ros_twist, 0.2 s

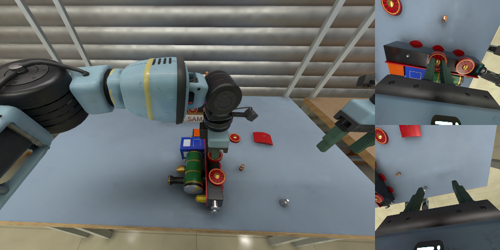R 442 -363 179, 0 1 -100, 0 -100 -1, 70. L 474 -72 95, -1 -9 -100, -100 5 0, 14. Base. Camera 225 3 443, 73 3 -69, 4 -100 0

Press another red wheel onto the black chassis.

right_twist: {linear: {x: 0.000, y: 0.000, z: 0.000}, angular: {x: 0.00, y: 0.00, z: 0.00}}
right_gripper: {position: 0.070}
left_twist: {linear: {x: 0.000, y: -0.001, z: 0.002}, angular: {x: 0.00, y: 0.00, z: 0.00}}
left_gripper: {position: 0.000}
cmd_vel: {linear: {x: 0.000, y: 0.000}, angular: {z: 0.00}}
